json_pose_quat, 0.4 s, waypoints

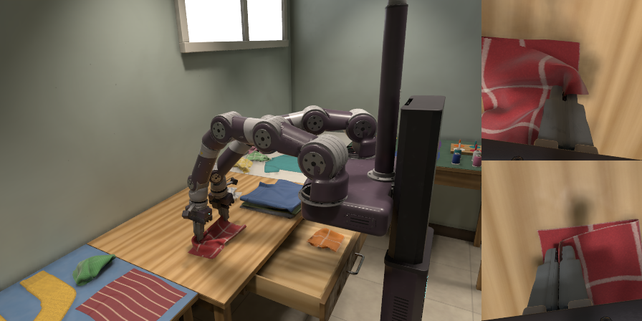R 553 -2 826, 6 -22 -97, -100 -1 -6, 5. L 555 168 825, 6 8 -99, 100 0 6, 2. Base. Camera -198 959 1485, 53 -79 -32, -84 -54 -7
{"right": {"position": [0.553, -0.002, 0.826], "rotation": [0.056, 0.703, -0.702, 0.097], "gripper": 0.005}, "left": {"position": [0.555, 0.168, 0.825], "rotation": [0.006, -0.705, -0.707, -0.050], "gripper": 0.002}, "base": [0.000, 0.000, 0.000]}

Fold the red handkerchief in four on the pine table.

{"right": {"position": [0.565, -0.004, 0.810], "rotation": [0.051, 0.704, -0.702, 0.095], "gripper": 0.000}, "left": {"position": [0.568, 0.169, 0.811], "rotation": [0.006, -0.705, -0.707, -0.056], "gripper": 0.005}}
